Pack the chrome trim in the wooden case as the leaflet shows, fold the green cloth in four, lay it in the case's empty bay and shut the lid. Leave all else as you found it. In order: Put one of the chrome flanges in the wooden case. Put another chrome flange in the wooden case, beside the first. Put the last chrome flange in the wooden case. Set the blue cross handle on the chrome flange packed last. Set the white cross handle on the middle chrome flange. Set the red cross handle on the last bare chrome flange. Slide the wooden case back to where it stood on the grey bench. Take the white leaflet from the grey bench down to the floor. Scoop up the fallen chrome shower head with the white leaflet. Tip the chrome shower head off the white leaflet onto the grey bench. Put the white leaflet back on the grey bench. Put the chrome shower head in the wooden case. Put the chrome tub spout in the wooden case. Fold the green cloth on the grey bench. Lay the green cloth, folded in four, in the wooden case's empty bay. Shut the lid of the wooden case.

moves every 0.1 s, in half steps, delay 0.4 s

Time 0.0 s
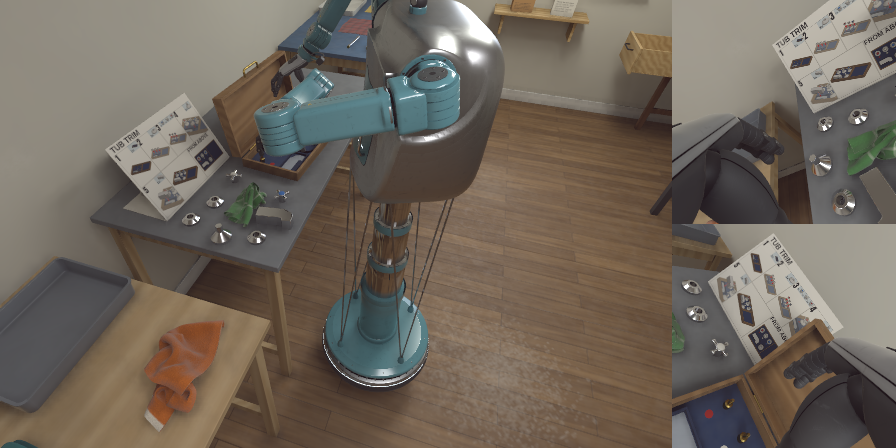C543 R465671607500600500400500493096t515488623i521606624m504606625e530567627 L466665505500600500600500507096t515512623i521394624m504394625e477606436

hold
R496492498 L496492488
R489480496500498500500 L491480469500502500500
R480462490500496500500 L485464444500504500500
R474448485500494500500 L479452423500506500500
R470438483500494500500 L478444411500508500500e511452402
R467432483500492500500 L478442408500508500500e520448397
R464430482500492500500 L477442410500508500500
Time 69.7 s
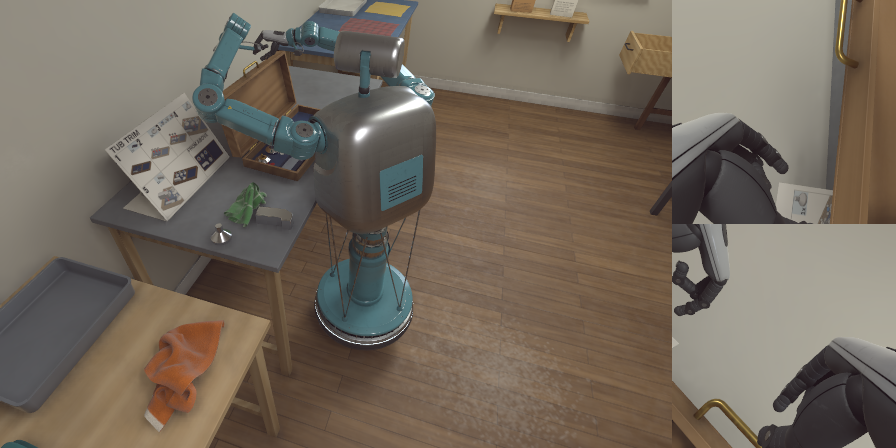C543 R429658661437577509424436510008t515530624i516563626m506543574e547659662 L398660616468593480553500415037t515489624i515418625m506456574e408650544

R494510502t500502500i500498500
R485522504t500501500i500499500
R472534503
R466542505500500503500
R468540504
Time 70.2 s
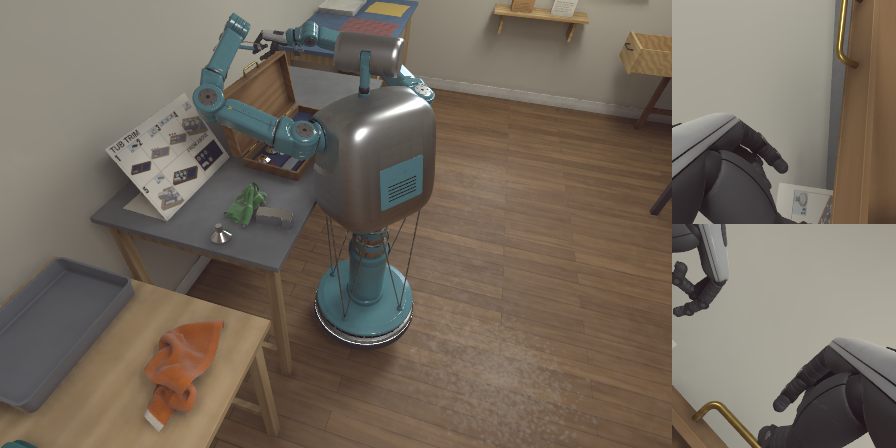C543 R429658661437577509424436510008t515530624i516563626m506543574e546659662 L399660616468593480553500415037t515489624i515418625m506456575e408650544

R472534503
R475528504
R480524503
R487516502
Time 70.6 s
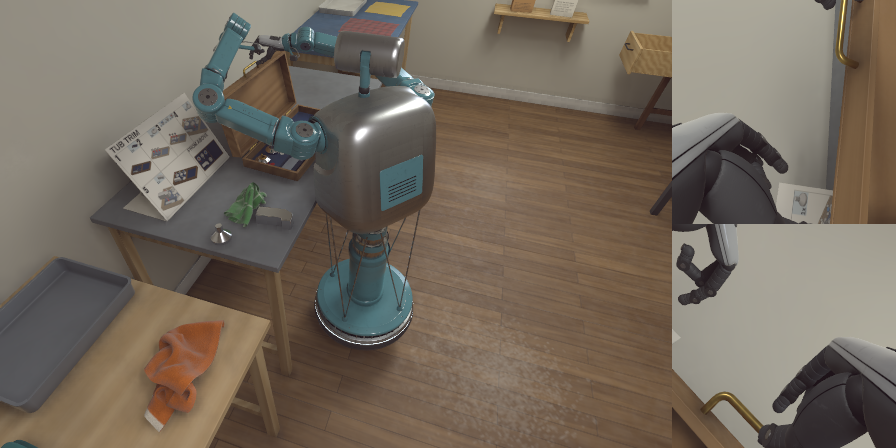C543 R423666662436576509424435510006t515531624i516562626m506543574e541664660 L399660616468593480553500415037t515489624i515418625m506456575e408650544

R493510500
hold
R498504501
Rt500501501i500497500
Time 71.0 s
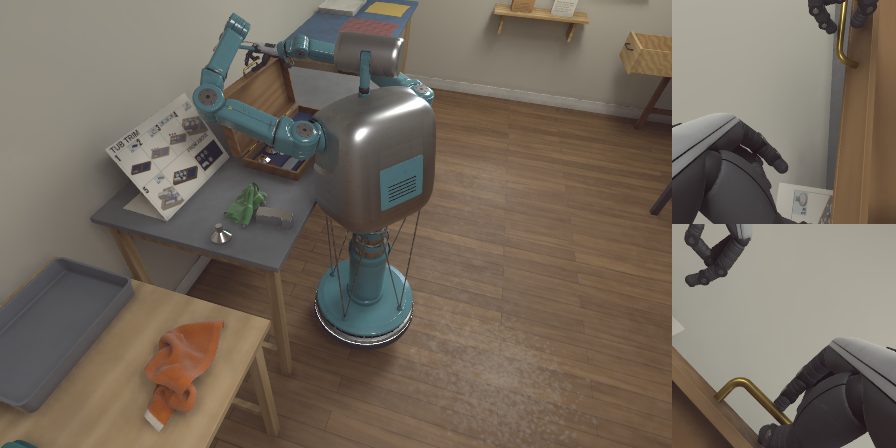C543 R418671662436576508425435510006t515531624i516562626m506543574e538666658 L399660616468593480553500415037t515489624i515418625m506456575e408650544

Rt500503501i500494500
Rt500503500
Rt500505500i501494500
Rt500505500i501494500
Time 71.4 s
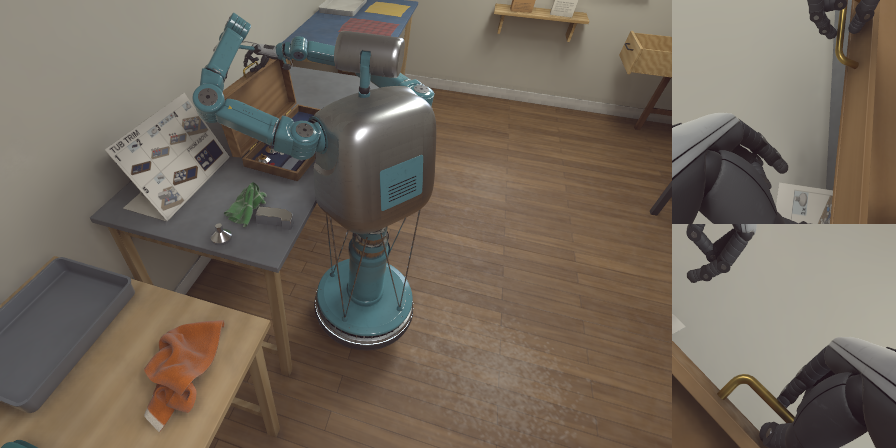C543 R418672663436576509425435510004t515534624i516562626m506543574e538667658 L399660616468593480553500415037t515489624i515418625m506456575e408650544

Ri501494500
Ri500497499
Rt500504498i501492497m500500499
Rt501511495i503486494m500500497
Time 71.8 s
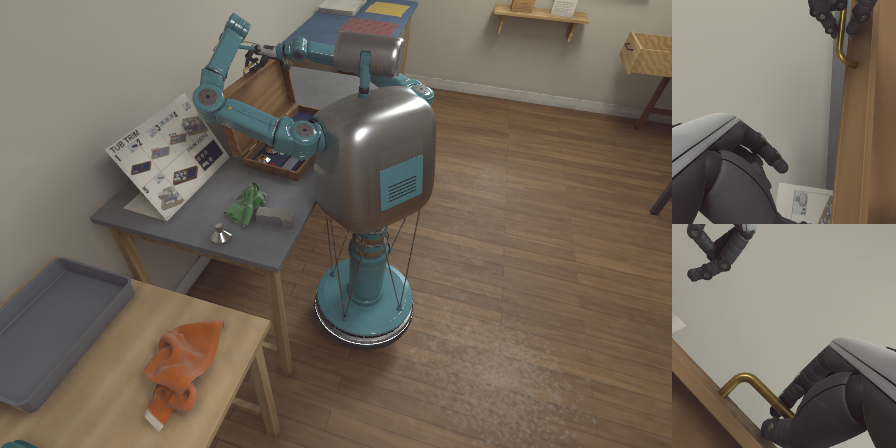C543 R418672663436576509425435510000t516539625i516555626m506543574e537667657 L399660616468593480553500415037t515489624i515418625m506456575e408650544

Rt502518492i504480491
Rm500500497
Rm500500497
Rm500500497
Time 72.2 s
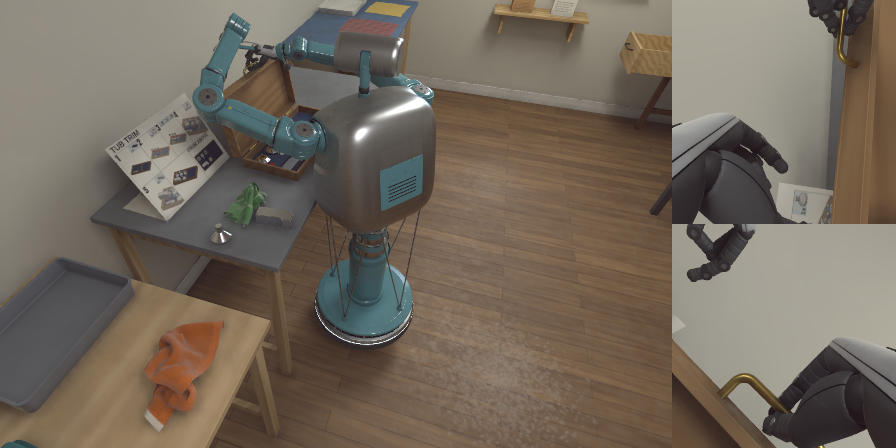C543 R418672663436576509425435510000t516541624i517552625m506543573e537667657 L399660616468593480553500415037t515489624i515418625m506456575e408650544

Rt501513495i503485494m500500497
R509498496499500498500t500506498i501493497m500500497
R524494489500500497500m500500497
R546492481501500494500t500508497i499490496m500500497
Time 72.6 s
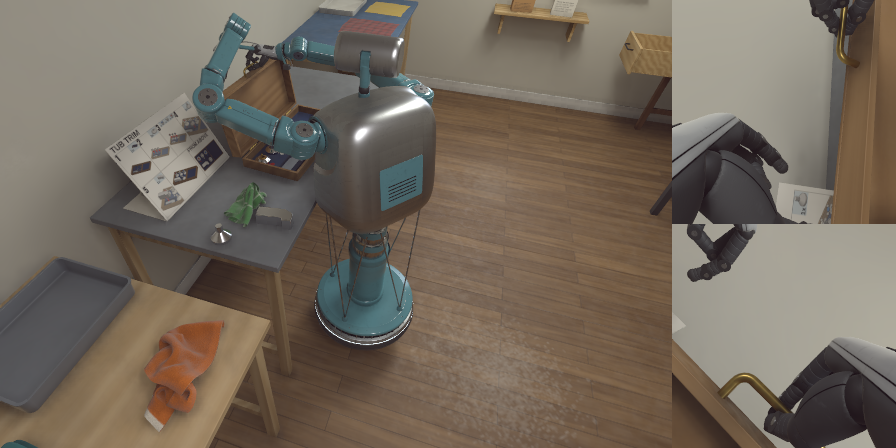C543 R418672663436576509425435510000t516542623i517551625m506544569e537667657 L399660616468593480553500415037t515489624i515418625m506456575e408650544

R565490473500500493500t501510496i502488495m500500497e555490529
R576492468498500494500t501511496i502487495m500501498e563488530
R582496466498500494500t501512495i502485494e565494529
R582502466500500493500t502514494i503483493m500501499
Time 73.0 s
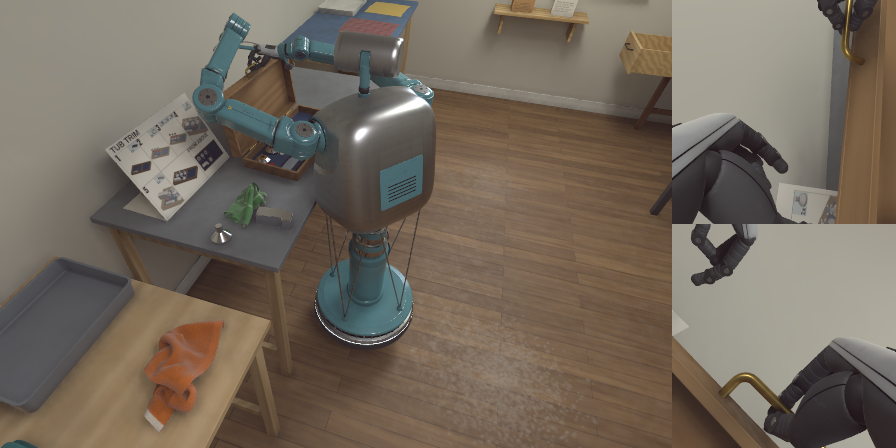C543 R422671660437577509423437510000t515542623i517552625m507544565e542666660 L398660616468593480553500415037t515489624i515418625m506456575e408650544

R579508465500500493500t502516493i503482492
R579514465500500493500
R579518465497498492500
R577524466497498492500
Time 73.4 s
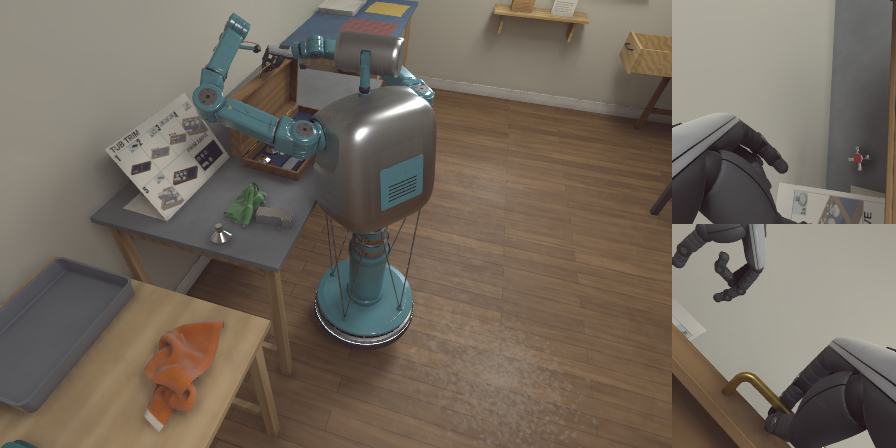C543 R439670654441580509421440511000t515542623i517551625m507545563e555665666 L399660616468593480553500415037t515489624i515418625m506456575e408650544

R575528466500500493500e554504509
R571532468500500493500e553504507
R570536470500498493500
R559536473500498493500
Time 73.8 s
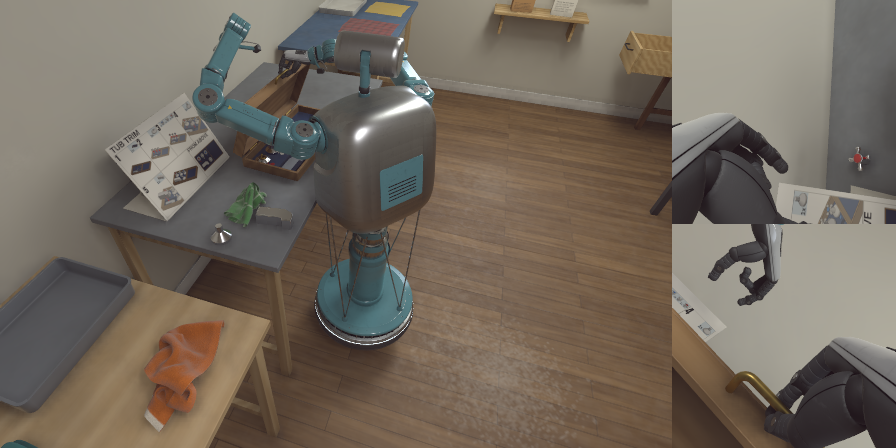C543 R456675647445583507418444512000t515542623i519551625m507545563e567668669 L399660616468593480553500415037t515489624i515418625m506456575e408650544

R546530478498500494500
R531520484499500496500
hold
hold
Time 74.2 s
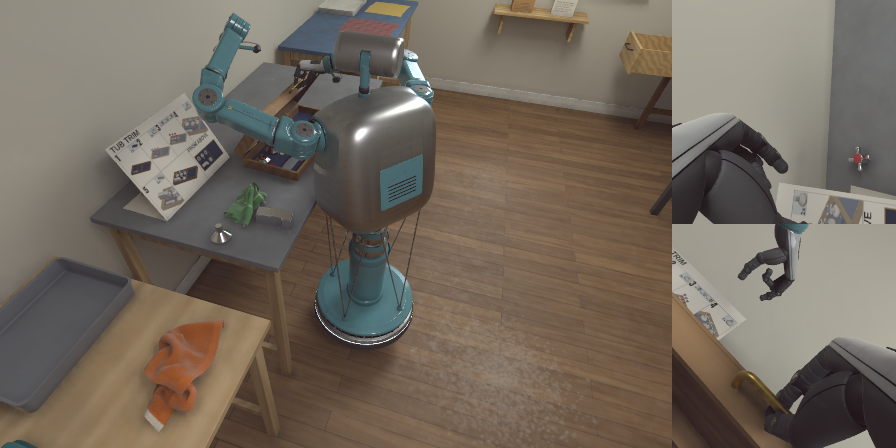C543 R470683641448585507416448512000t515542623i519551625m507545563e578670671 L399660616468593480553500415037t515489624i515418625m506456575e408650544

hold
L492520509
L483542520
L473566531500498500500
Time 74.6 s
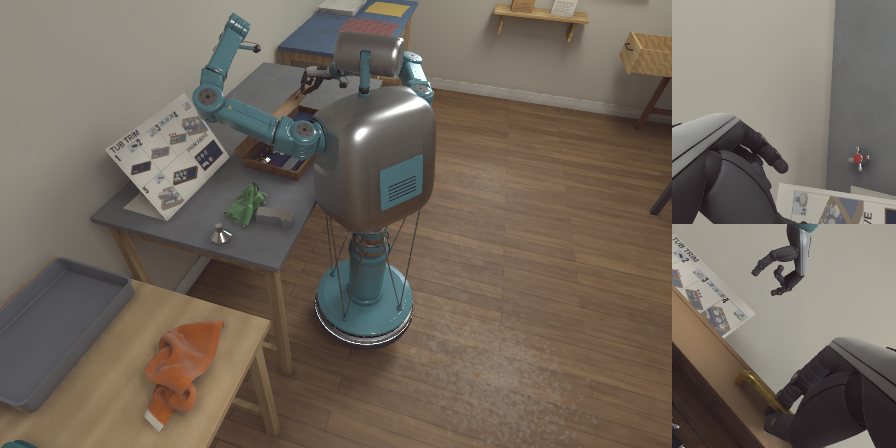C543 R474686639450586507415449512000t515542623i519551625m507545563e580672671 L398660616468593480553500415037t515489624i515418625m506456575e408650544

L466578538
L463588543500498500500
L463590543
R502496499 L463590543501498502500e499534518
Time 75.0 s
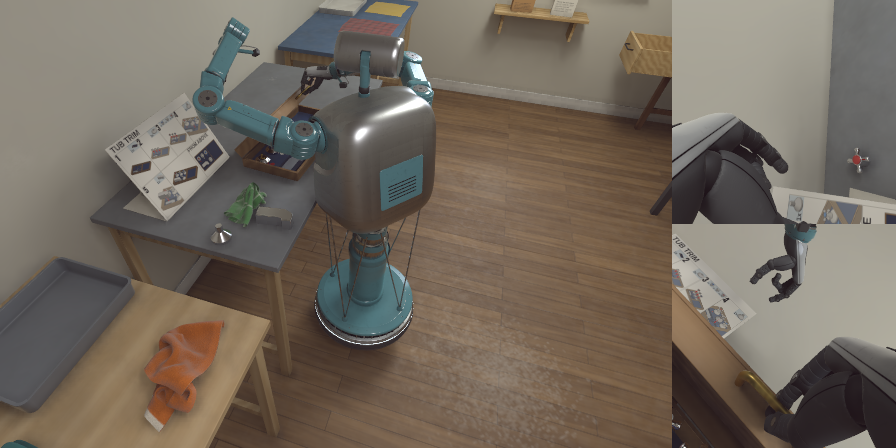C543 R474686639450586507415450512000t515542623i519551625m507545563e580672671 L395668620468593480553500415037t515489624i515418625m506456575e407654545

L463588543e501532522
L463588543e504534525
L463590543502498499500e506536528
L463590543
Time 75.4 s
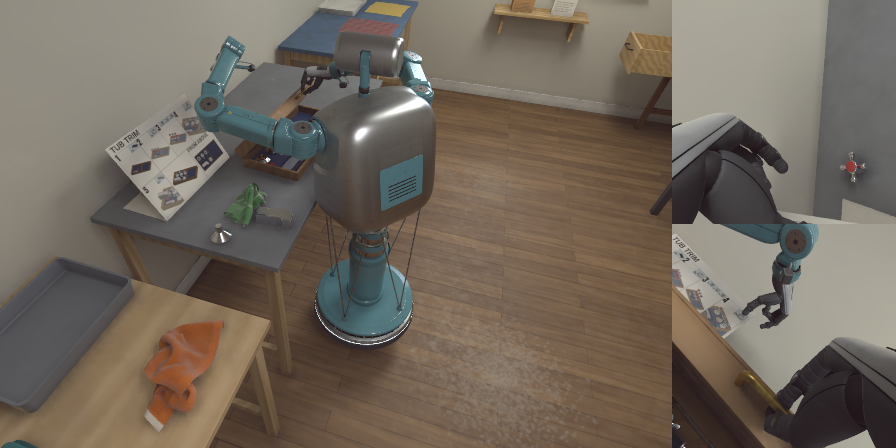C543 R474686639450586507415449512000t515542623i519551625m507545563e580672671 L387687629469593479555499416037t515489624i515418625m506456575e407662549

L461590545501498502500
L463588543
L465586539
L471572525
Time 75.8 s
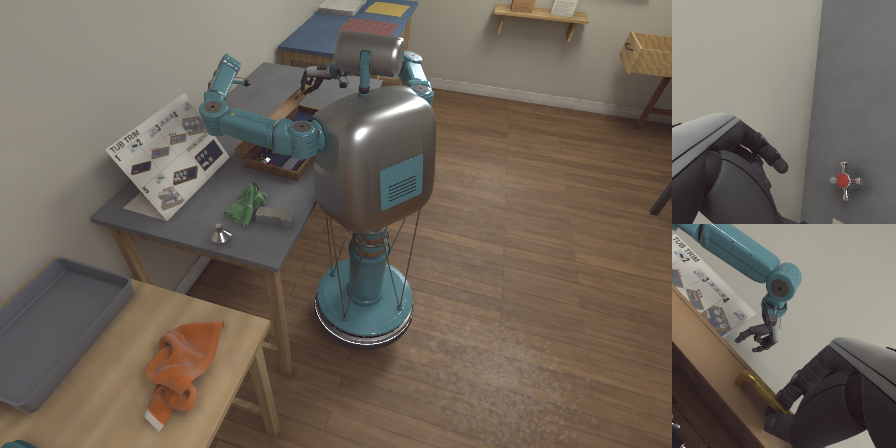C543 R474686639450586507415449512000t515542623i519551625m507545563e580672671 L379706638470593479556499417037t515489624i515418625m506456575e408670556

L480556513
L488530504
L496510501500498500500
hold
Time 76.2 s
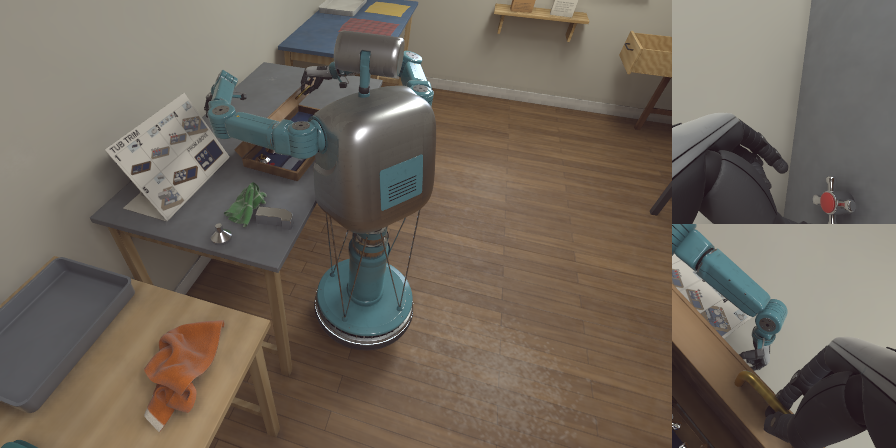C543 R474686639450586507415449512000t515542623i519551625m507545563e580672671 L372724646469593478556499417037t515489624i515418625m506456575e412678564

hold
hold
hold
hold
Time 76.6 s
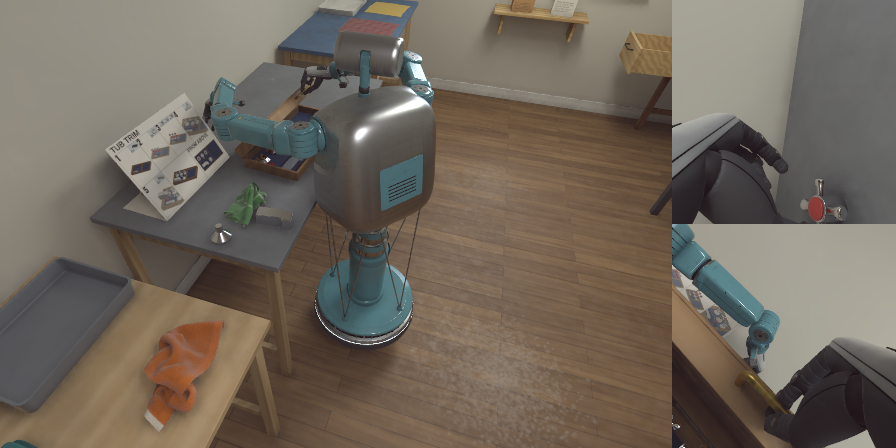C543 R474686639450586507415449512000t515542623i519551625m507545563e580672671 L370728646469593478557499418037t515489624i515418625m506456575e413680565

L500496497
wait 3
L496514498
L492528496503498500500
L488542491503496500500
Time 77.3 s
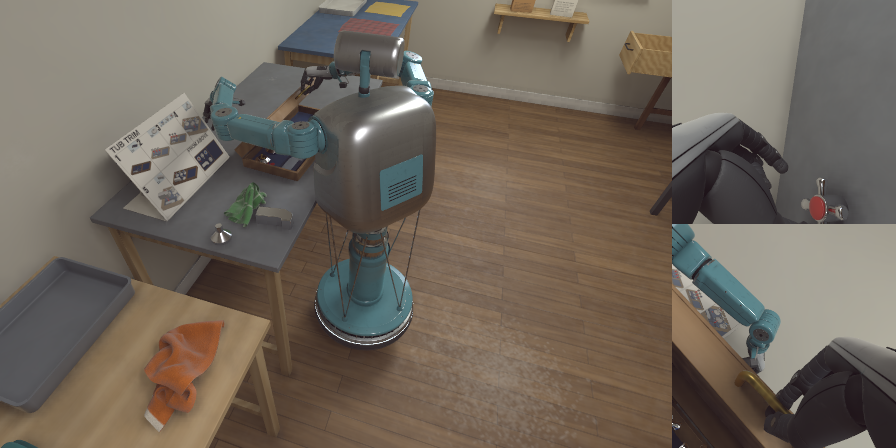C543 R474686639450586507415449512000t515542623i519551625m507545563e580672671 L370727646469593478557500418037t515489624i515418625m506456575e412679565

L487546490500496500500e502514499
L486542491
L490532493
L492524493
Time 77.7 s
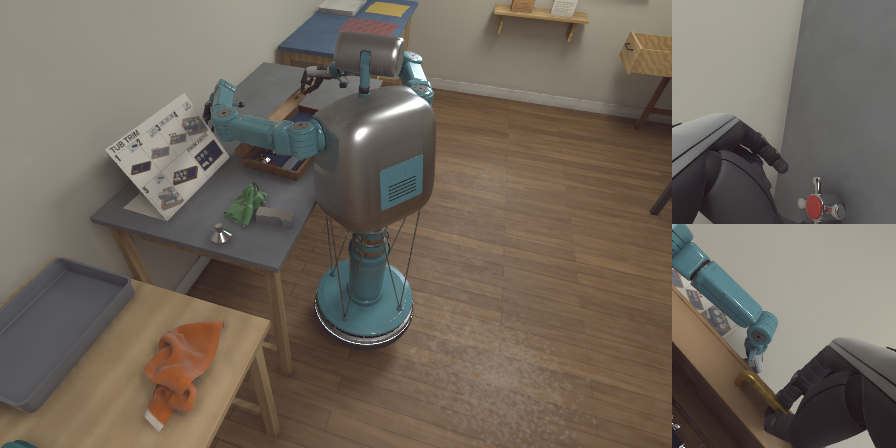C543 R474686639450586507415449512000t515542623i519551625m507545563e580672671 L369731646469593479558500418037t515489624i515418625m506456575e413682565

L494516495
L498508497
hold
hold
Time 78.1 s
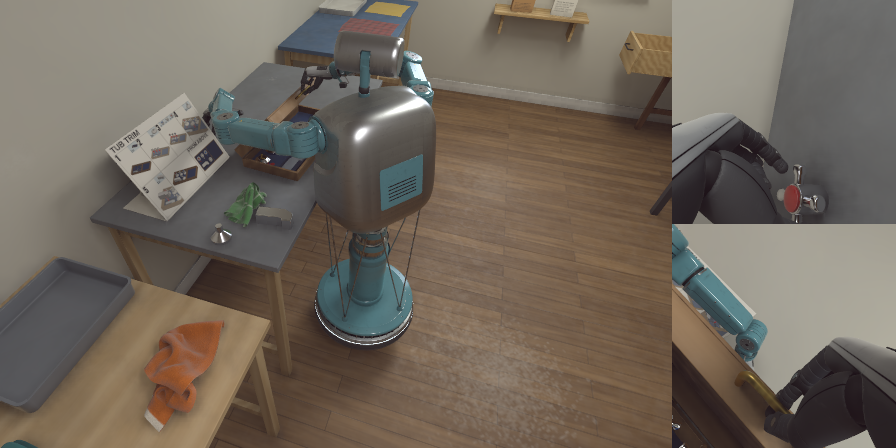C543 R474686639450586507415449512000t515542623i519551625m507545563e580672671 L366739644470593478559500419037t515489624i515418625m506456575e413685565

Lt500496500i500503500
Lt500490500i500508500
Lt500487500i500512500
Lt500489500i500512500
Lt500490500i500512500
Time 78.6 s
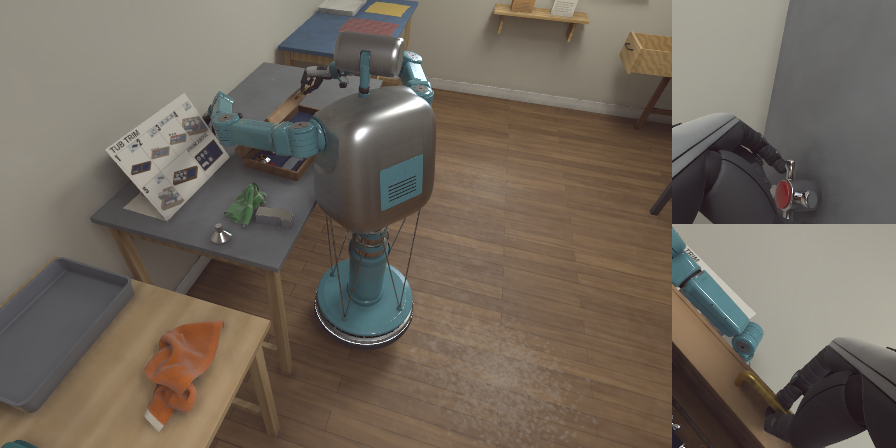C543 R474686639450586507415449512000t515542623i519551625m507545563e580672671 L366741644470593478559500419037t515489624i515418625m506456575e413685565

Lt500490500i500512500
Lt500491500i500506500
Lt500498499i500504499m500500499
Lt501493497i502509496m500500497
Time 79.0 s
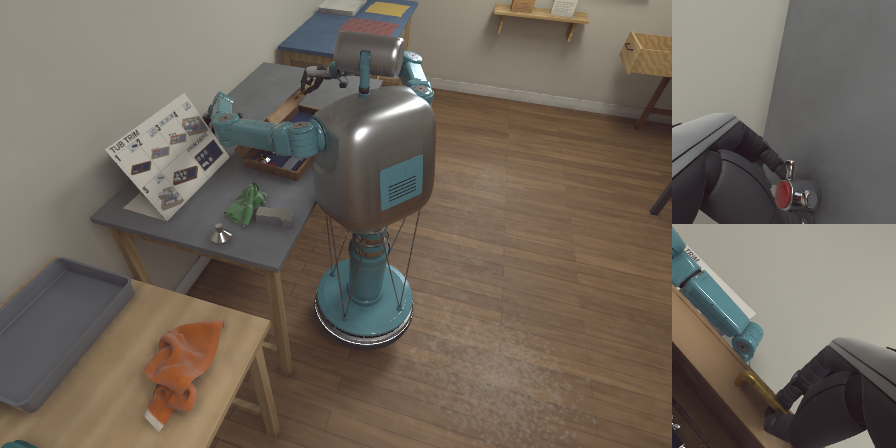C543 R474686639450586507415449512000t515542623i519551625m507545563e580672671 L366741644470593478559500419018t515476625i516431626m506456575e413685565

Lt501487495i502515494
L502496499t501486495i502514495m500500497
L508480504t501483496i502514496m500500497
L513458508m500500497
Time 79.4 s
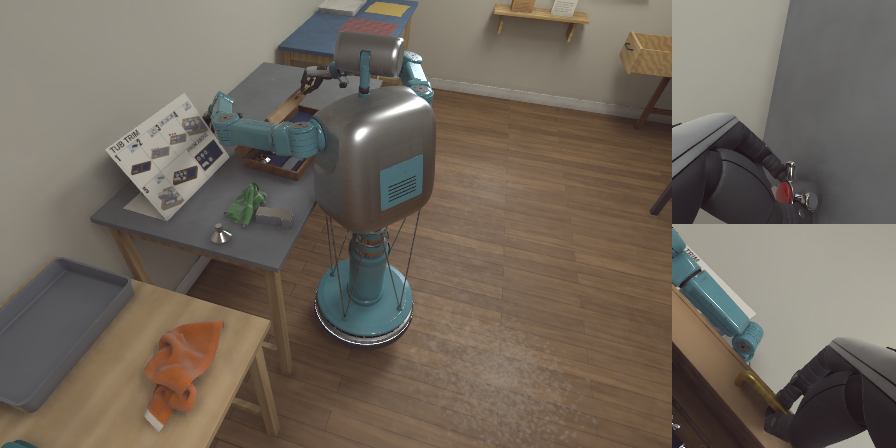C543 R474686639450586507415449512000t515542623i519551625m507545563e580672671 L366741644470593478559500419012t515473625i515435626m507456574e413685565

L525430503t501484496m500500497
L535406493i502515496m500500497
L540398477
L541400464500498500500i502516495m500500497e480452460
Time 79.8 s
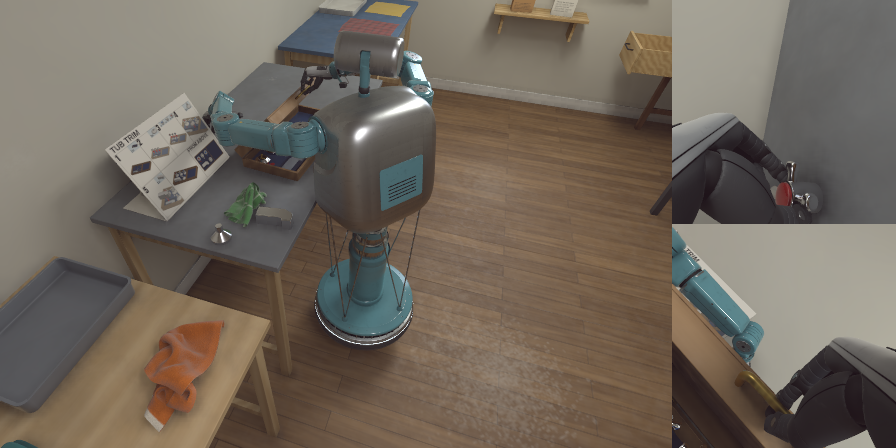C543 R474686639450586507415449512000t515542623i519551625m507545563e580672671 L367739644470593478559500419011t515472624i515436625m507456570e413684565

L543402457e483452460
L545402456m500500497e487456462
L545402456e490460467
L542404456e494458472
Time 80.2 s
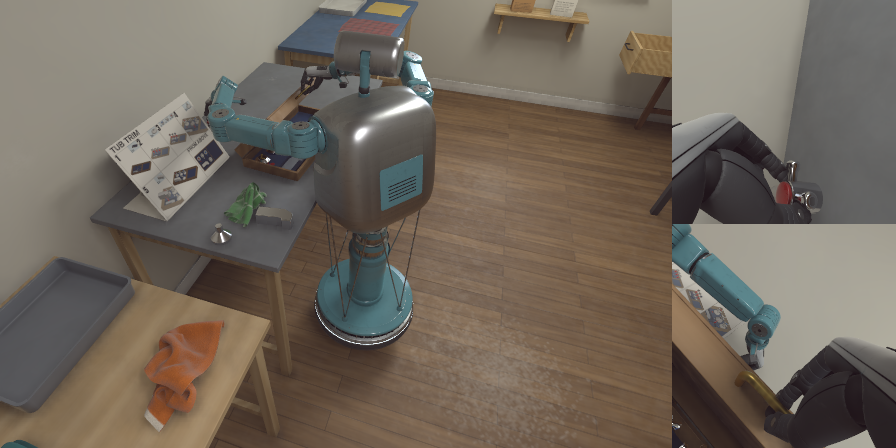C543 R474686639450586507415449512000t515542623i519551625m507545563e580672671 L374720642469593479559501419010t515472624i515436626m507456567e409675558

L542402456m500499499
L543402455
L545402456499498498500
L545402456
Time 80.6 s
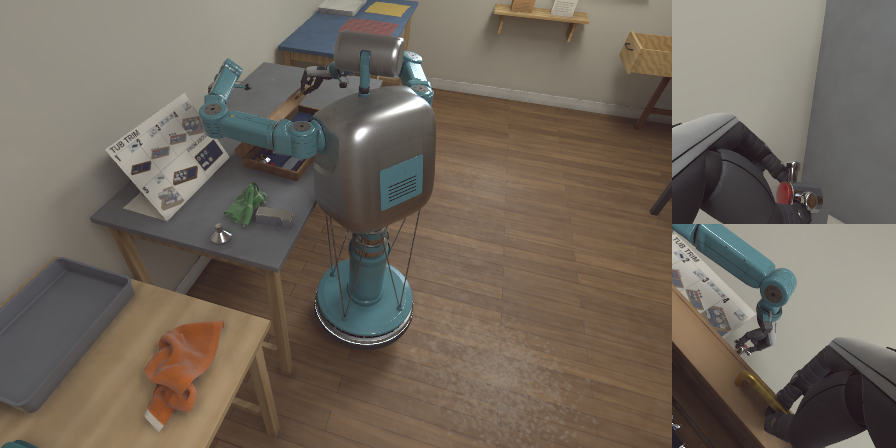C543 R474686639450586507415449512000t515542623i519551625m507545563e580671671 L383700633469593479559501419010t515472624i515436625m507456564e407666551

L543402457
L541406459e512446486
L536420465e514438482
L527440472e514446482
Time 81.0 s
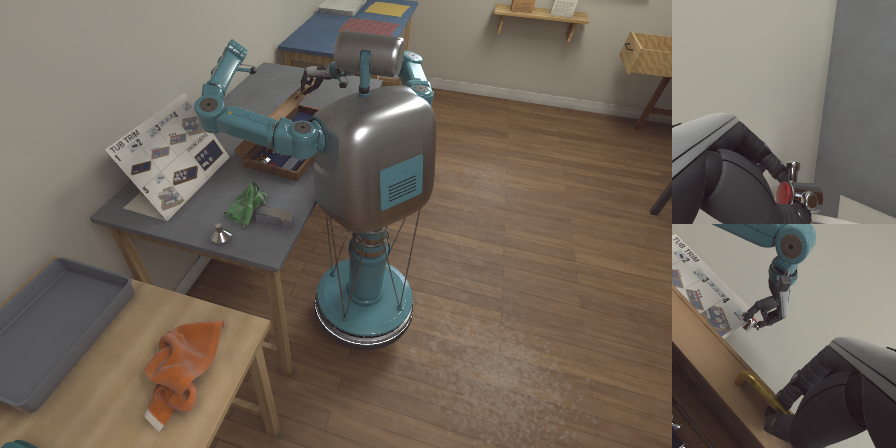C543 R474686639450586507415449512000t515542623i519551625m507545563e580671671 L392679624470593478560501420011t515472624i515436625m507455563e407658547

L514466485e510466490
hold
L502498499
hold
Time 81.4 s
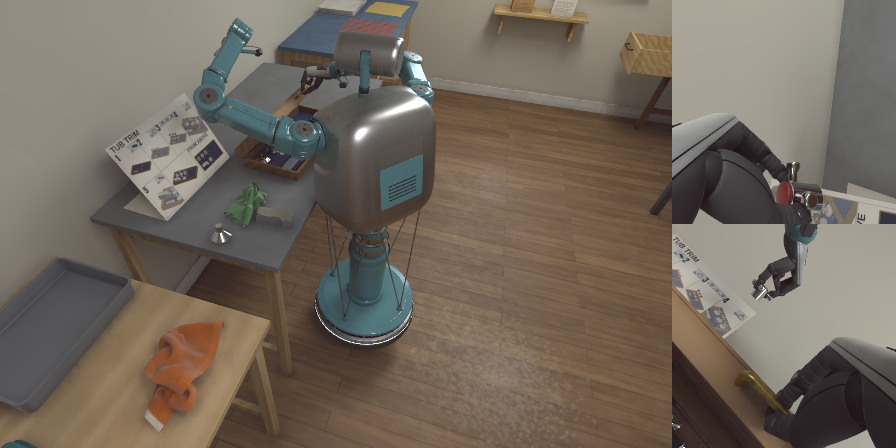C543 R474686639450586507415449512000t515542623i519551625m507545563e580672671 L400661616470593478560501420011t515472624i515436625m507455563e409647544

hold
R488484504
R470472510500500503500
R450460517502500506500 L500500500
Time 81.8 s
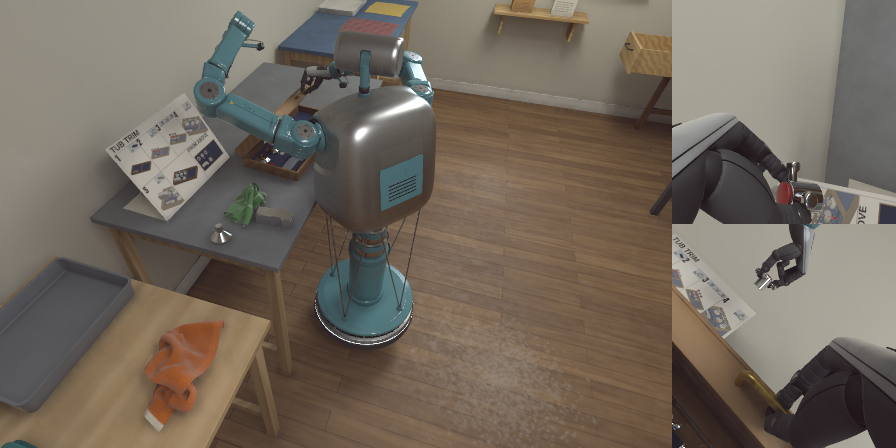C543 R474686639450586507415449512000t515542623i519551625m507545563e580671671 L401659615470593478560500420011t515472624i515436625m507455563e410645543

R438454524502500506500
R429456529500500507500
R423460531500500507500e446480491
R421466532502500509500e444482489
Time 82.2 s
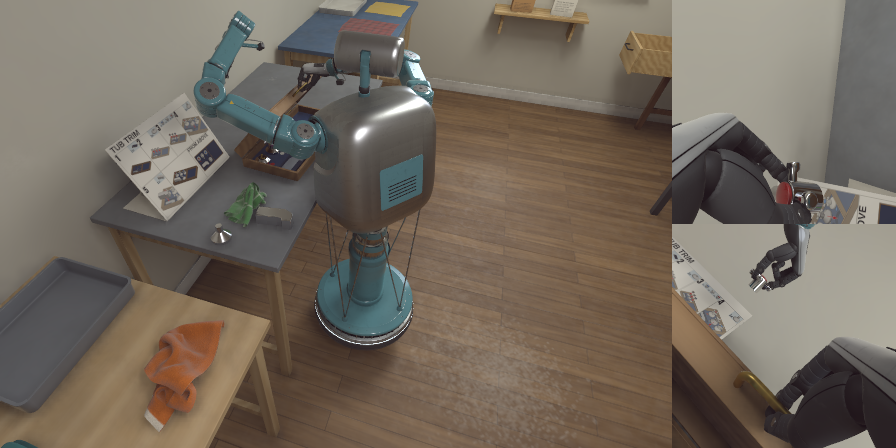C543 R468681641448585507416448512000t515542623i519551625m507545563e576670671 L401659615470593478560500420011t515472624i515436625m507455563e410645543

R420472533503500508500
R418478534502500509500
R418484534500500507500
R423492534502500506500
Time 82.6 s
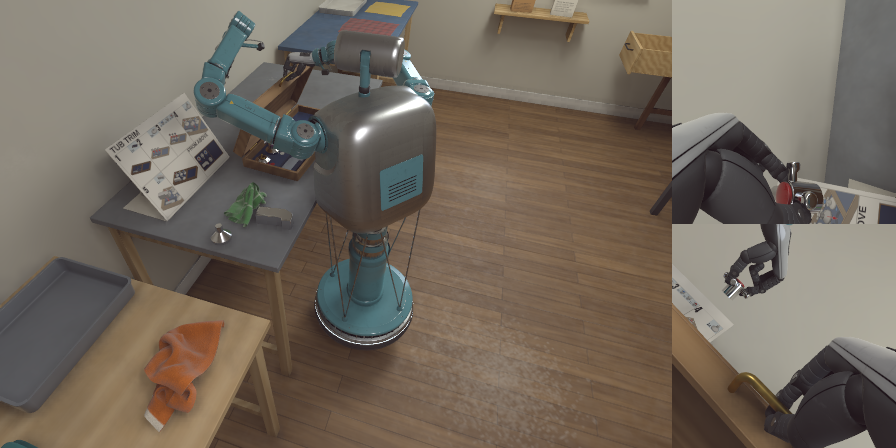C543 R453673648445583508418444512000t515542623i519551625m507545563e565666669 L401659615470593478560500420011t515472624i515436625m507455563e410645544

R427496530502500506500
R439500526502500506500
R451504522502500506500
R460504517502500506500
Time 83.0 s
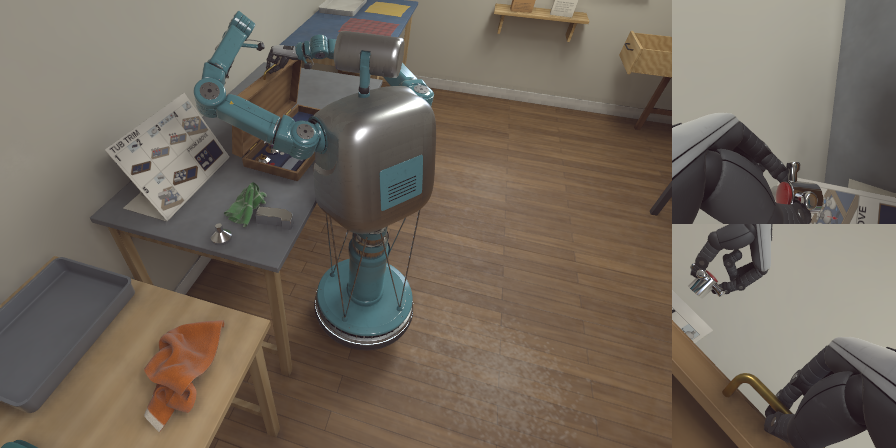C543 R436670655441580508420441511000t515542623i519551625m507545563e552665665 L401659615470593478560500420011t515472624i515436625m507455563e410645544

R468504514
R476504511500500503500e480496487
R480502510
R485502506501500502500
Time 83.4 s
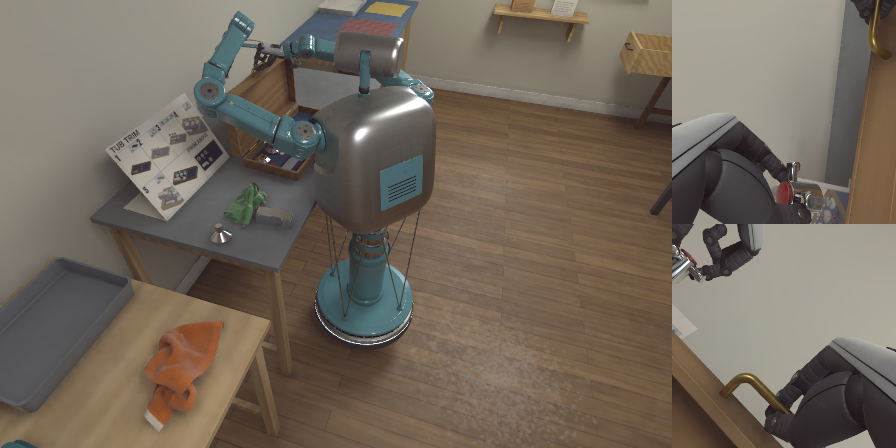C543 R424671660438578509423437511000t515542623i519551625m507545563e543666661 L401659615470593478560500420011t515472624i515436625m507455563e410645544

R489502506
R491500504
R492500503
hold
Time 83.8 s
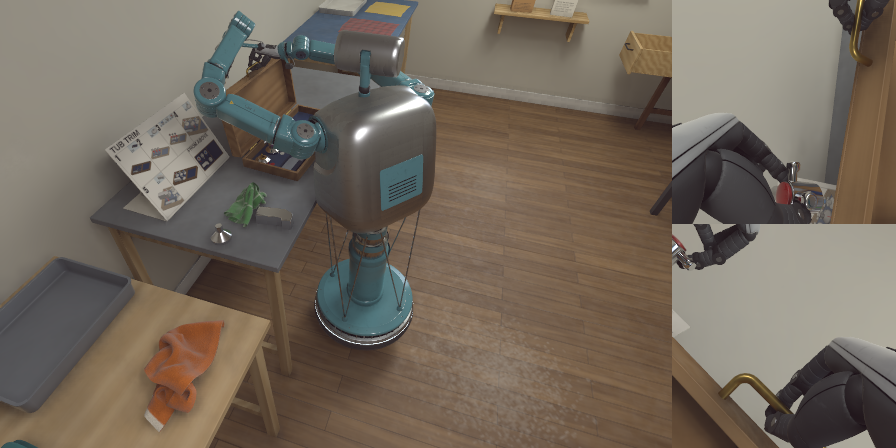C543 R420672662437577509424436511000t515542623i519551625m507545563e539666658 L401659615470593478560500420011t515472624i515436625m507455563e410645543

hold
hold
hold
hold
